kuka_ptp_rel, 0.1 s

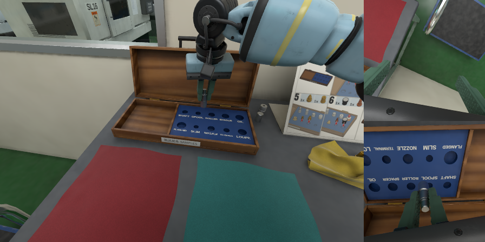R joints 143 19 -93 73 -84 92 -124, 635 -110 134, 17 -2 -99, 5 100 -1, 16. L joints 16 127 40 96 127 -98 29, 461 381 249, 0 0 -100, 0 100 0, 110. Torso joints 262. Base. Head -5 40. Camera 242 -8 372, 76 -7 -64, -9 -100 0

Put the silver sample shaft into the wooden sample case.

R: PTP_REL {A1 -0.67, A2 -2.19, A3 0.03, A4 -3.69, A5 -0.23, A6 -0.36, A7 -2.80}
R: GRIP(10.7)
